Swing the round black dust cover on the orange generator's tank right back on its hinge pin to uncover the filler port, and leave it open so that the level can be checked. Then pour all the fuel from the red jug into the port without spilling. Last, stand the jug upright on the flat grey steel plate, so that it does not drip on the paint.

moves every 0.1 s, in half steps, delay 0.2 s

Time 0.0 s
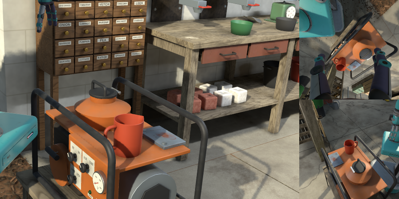C521 R414586632499600500516500599106t500437622i510562623m490562623e385545574

hold
R504508505500500496500
R511522510501500488500
R519542518502500480500
R524558525503500472500
R529568531504500465500
R533574536506500463500
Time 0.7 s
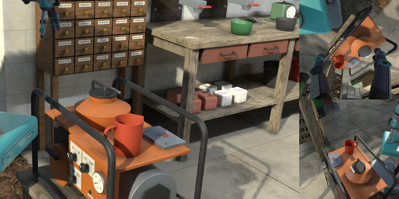C521 R417592634510600501516498599106t500437622i510562623m490562623e385545574

R536576537505500461500
R536578537505500461500
R535580535504498459500
R535580535504498459500
R535580535507498460500
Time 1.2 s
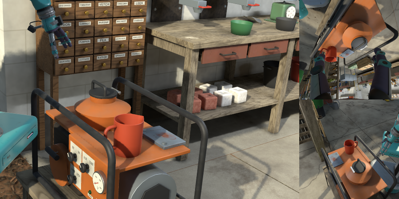C521 R426611643541591503514490598106t500437622i510562623m490562623e384546579

R534580538507500460500
R536582537505500461500
R536582537505500461500
R535576535506498463500
R531570530504498465500
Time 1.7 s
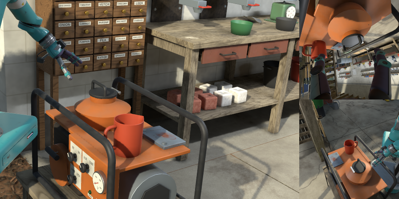C521 R436631652570571506509482598106t500437622i510562623m490562623e385552594

R525558526504498470500
R520542520503500477500
R511524510503500486500
R506510504
R502502499
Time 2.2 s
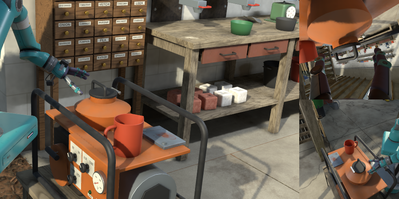C521 R442645659585552508504478597106t500437622i510562623m490562623e387566612

hold
hold
hold
R512510508
R523520514
R529522516
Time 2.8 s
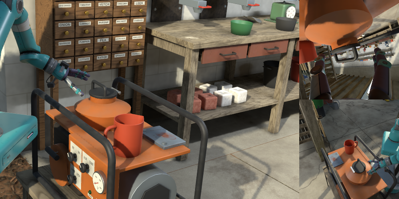C521 R443646659586550509503477597106t500437622i510562623m490562623e387567613

R526518515
R522510515
R519504514
R512494508
R507486506
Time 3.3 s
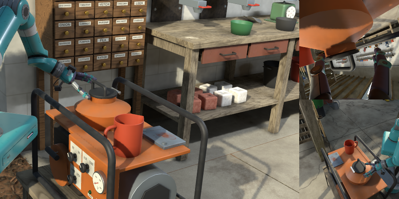C521 R450651663586550509503477597106t500437622i510562623m490562623e391572617

R506478504
R509472505
R511462506
R516456511t500501501
R520454515t500502501
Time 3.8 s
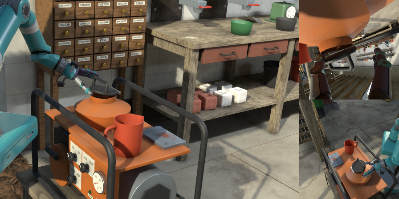C521 R452646665586550509503477597106t500436622i510562623m490562623e391571615

R525454517
R531454521
R535454524
R539460529
R542466532
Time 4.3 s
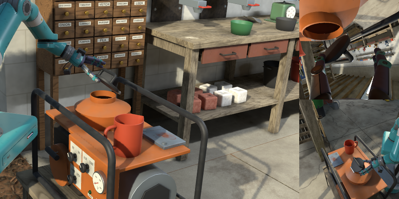C521 R457635669586550509503477597106t500437623i510562623m490562623e393568613

R543472529
R541480528
R535486524t500500499
R531492521t500499500
R526496519
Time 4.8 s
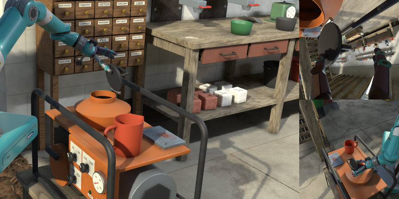C521 R468627677586550509504477597106t500437623i510562623m490562623e398572615

R522498515
R516500512
R513500510
hold
R503500501t500501500
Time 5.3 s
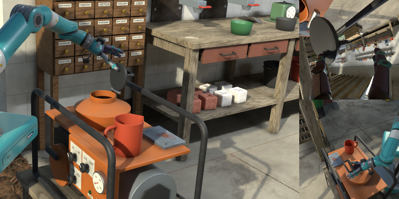C521 R474626681586550509503477597106t500436623i510562623m490562623e401578617

hold
Rt500502500
R499498498
R488494483
R478488464498500501500
R481478436496502506500
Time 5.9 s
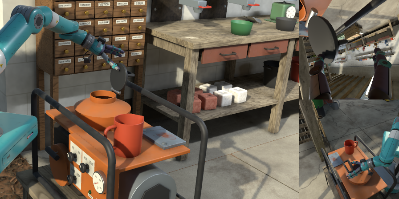C521 R475626681586550509503477597106t500436622i510562623m490562623e402579618

R492474412496506515500
R506476395496508521500t500499500
R514480387495508524500
R514488383493508525500
R514494383493510525500
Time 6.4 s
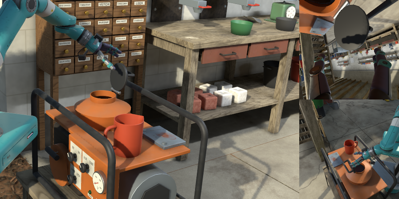C521 R472621661581559505508480598106t500436622i510562623m490562623e399564606

R514502383496510526500
R515508384496508526500
R515516384493508525500
R516522386493510525500
R517530390493510525500
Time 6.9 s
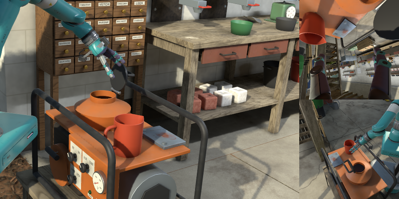C521 R475621631566575497518487598106t500436622i510562623m490562623e400552588

R518536392493508525500
R518540402495508524500
R517542414496508521500
R514538437496506515500
R510528458496504511500
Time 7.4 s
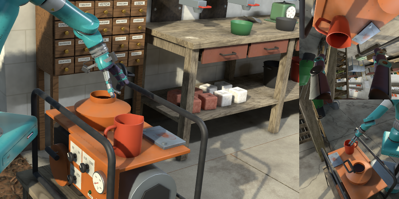C521 R479629606550586490526496596106t500436622i510562623m490562623e403550577

R504514479
R501506493
hold
hold
R506516499
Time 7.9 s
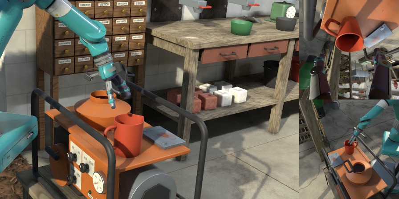C521 R481635596542590487529500596106t500436622i510562623m490562623e407551576

R512534497
R515550495501500502500
R517554495
R519552494
R517546495
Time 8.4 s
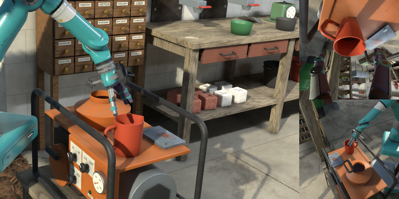C521 R483643596542590487529500596106t500436622i510562623m490562623e411553577

R516540493
R515534494
R514530496
R512526497
R507516497
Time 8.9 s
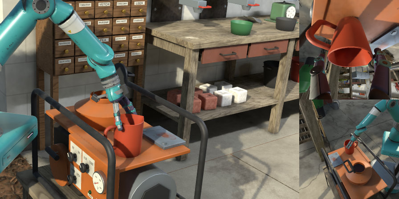C521 R488654594542590487529500596106t500436622i510562623m490562623e419559579

R504506498
hold
hold
Ri500495500
hold
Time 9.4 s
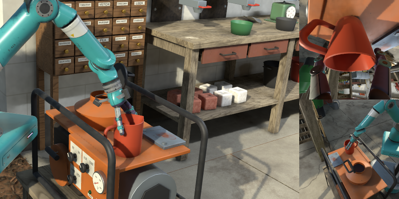C521 R489656594542590487529500596106t500436622i510562623m490563623e422561580

hold
Ri500496499
Ri500496500
Ri500495500
Rt500506502i500496501m500495502
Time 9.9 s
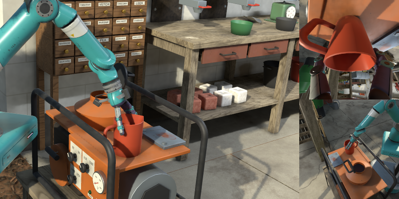C521 R489657594542590487529500596106t500436622i510556623m490563623e422561580

Rt500518505i500489502m500486504
Rt500528506i500480503m500478505
Rt500528505i500477503m500478505
R500492504t500526503i500474502m500479504
R498476510500496500500t500524503i500473502
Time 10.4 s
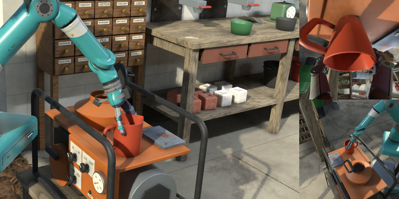C521 R489656594542590487529500596097t500444624i510554623m490557624e422561580

R495466518500488500500m500479504
R490466522498480501500t500521503i500472502
R490470526497472503500
R489472531497466503500
R488474532495464504500
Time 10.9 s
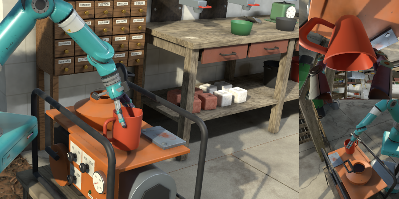C521 R488651597542590491519501598094t500446624i510554624m490556624e418558579

R486476532492464506500
R487478536490464507500
R489480535488464507500
R488482533486464508500
R488484533486466508500
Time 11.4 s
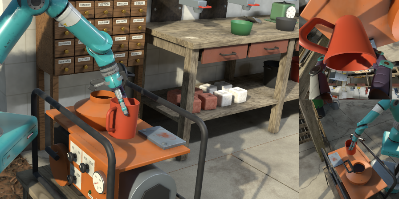C521 R485645606540592498487508599094t500446624i510554624m490556624e415556580

R489484535484468507500
R489486535483468505500
R489486535482466504500
R487486534482466504500
R487486534479466503500
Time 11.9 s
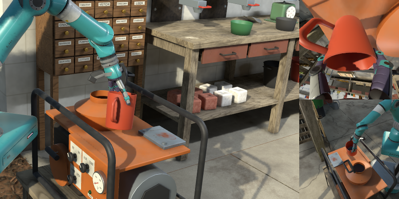C521 R482641615535594496458519589094t500446624i510554624m490556624e414557584

R488488533481468502500
R489488535480468500500
R487488536482468499500
R487488536481466497500
R487488534481466497500
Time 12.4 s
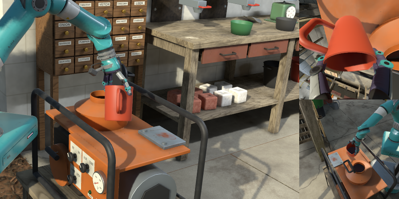C521 R479638624535593490434532568094t500446624i510554624m490556624e413559589

R487490534481468495500
R487490536482468495500t500520503i500471502
R487490536482468493500
R487490534483468492500
R487492530484470494500
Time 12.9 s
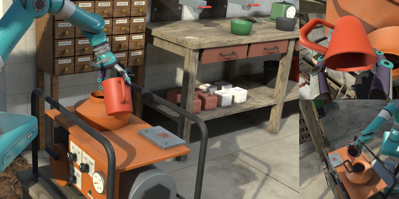C521 R476636633542590487419544539094t500446624i510554624m490556624e411561595

R490494526486474493500
R492496521490480493500
R494498516493486494500
R497498508497490497500
R497498503497496499500
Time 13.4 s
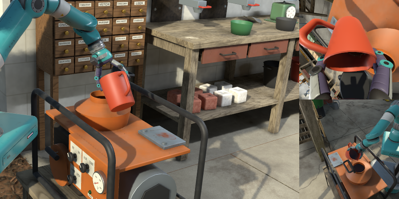C521 R473635640550585487416552515094t500446624i510553624m490556624e408562598

hold
hold
hold
hold
R499500503493500499500
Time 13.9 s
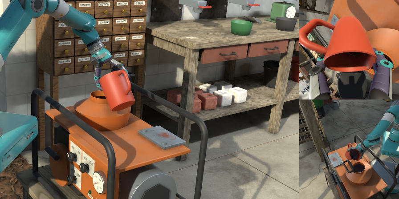C521 R473635641551585487416553512094t500446624i510553624m490556624e407562599

R496504506483500496500
R493508510478500490500
R493510510476502484500
R493506510478502485500
R494502507482500488500
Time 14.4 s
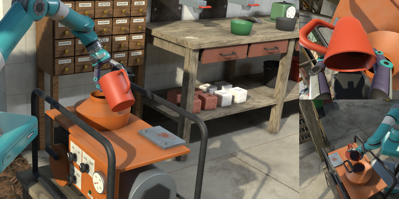C521 R472636642555581478418557506094t500446624i510553624m490556624e407565603

R495498504487500490500
R495498504490500491500
R497498503492500492500
R497500503493500494500
R497498503493500494500
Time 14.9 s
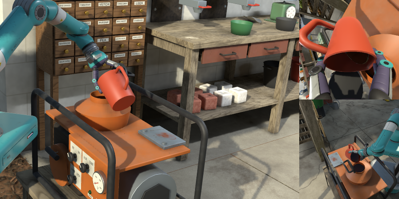C521 R471636644561572468423564499094t500446624i510553624m490556624e406570609

R497498503493500494500
R496498502491500495500t500520503i500470501m500481503
R496498502491500495500
R497498503493500494500
R497498503493500494500
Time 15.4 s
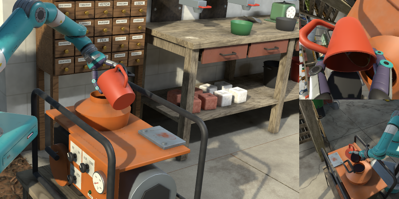C521 R471636644565567464427568494094t500446624i510553624m490556624e405572611

R497498503491500495500
R497496503491500495500
R497496503493500494500
R497498503492500492500
R495500502490500493500
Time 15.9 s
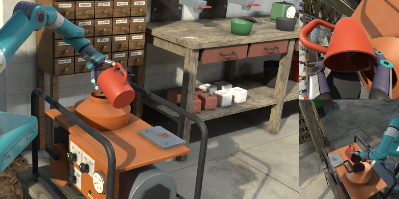C521 R470636645567562460430570490094t500446624i510553624m490555624e405575614

R495498504490500493500
R495496504490500493500
R497498503490500493500
R497498503490500493500
R495498504490500493500
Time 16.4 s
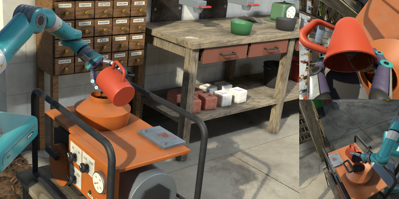C521 R469635646571555455434573484094t500446624i510553624m490555624e404578616

R493496505490500493500
R496496506490500493500
R496498506490500491500
R495498504490500491500
R494496507487500490500
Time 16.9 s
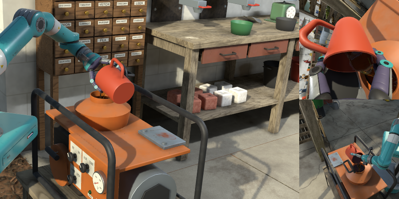C521 R468635648574547451438575478094t500446624i510553624m490555624e403582619

R494498507487500490500
R493498510484500489500
R493498510484500489500
R493496510484500488500
R491496510481500486500
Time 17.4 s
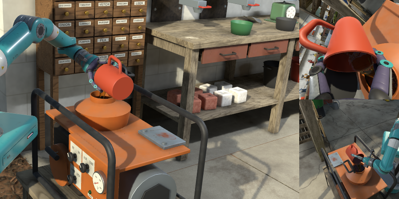C521 R467634650577535447444577470094t500446624i510553624m490555624e402588623

R491498510480500485500
R491500510480500485500
R491500510480500485500
R491498510481500486500
R493500510484500488500
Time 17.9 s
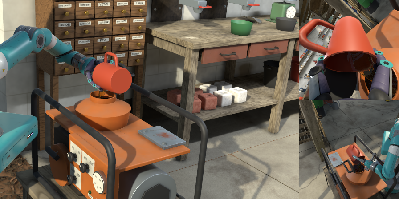C521 R465634652580518443452577458094t500446624i510553624m490555624e400598627

R494500507486502489500
R496500506487500490500t500519503i500469501
R496500506488500492500
R495500504490500493500
R495502504491500495500
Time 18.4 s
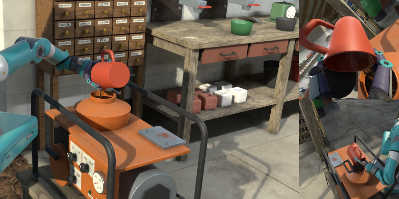C521 R464633654581501441461575447094t500446624i510553624m490555624e399608629

R498502501494500496500
R500500500
hold
hold
hold
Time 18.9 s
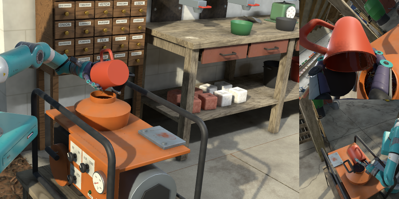C521 R463633655581495441463574443094t500446624i510553624m490555624e399612630

hold
hold
hold
hold
hold
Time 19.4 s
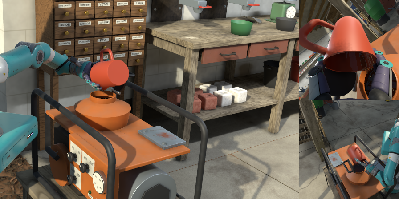C521 R463633655581495441463574443094t500446624i510553624m490555624e399612630

hold
hold
R502498499508502503500
R505498496515506504500
R509498490520504511500
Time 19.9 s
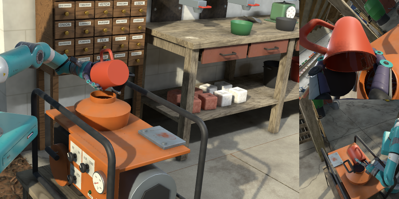C521 R463633655581496441463574444094t500446624i510553624m490555624e399612630

R511498486524502516500
R512498482531500521500
R514500481532500523500
R514502481532500523500
R514502481532500523500
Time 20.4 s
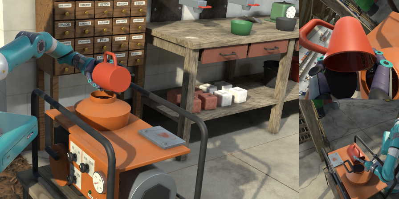C521 R465634652578519441452579461094t500446624i510553624m490555624e401603628

R513502479533500525500
R513502479533500525500
R512504482532500523500
R512504484532500523500
R512502484532500523500
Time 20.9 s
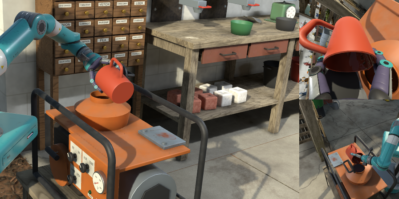C521 R468635648572547449437575481094t500446624i510553624m490555624e403584620

R512502482532500523500
R510500483532500523500
R509496485532498523500
R511490486532498523500
R515484485532500523500
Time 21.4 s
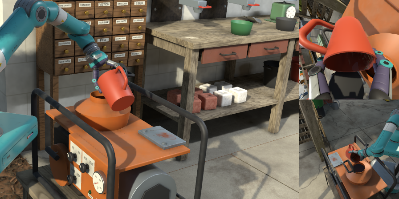C521 R471637644558575469421562503094t500446624i510553624m490555624e407571610

R531486480531508521500
R549492477529514520500
R561500475528518518500
R565504474530518518500
R565508474531520515500
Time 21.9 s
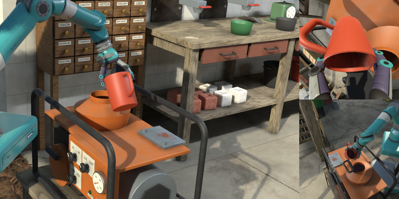C521 R479634639541591489412542523094t500446624i510553624m490555624e412565599

R565512474531520515500
R565514474530520513500
R564514472532518512500
R564516472533518510500
R565520474533520510500
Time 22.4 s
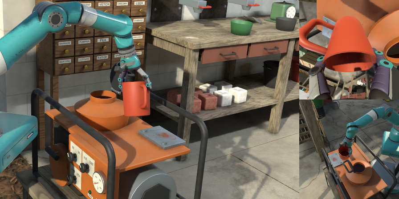C521 R495637633527596508414520547094t500446624i510553624m490555624e425571593

R567526473530522509500
R569532472527522506500
R563536475520522502500
R554538479513520501500
R539536485506514499500
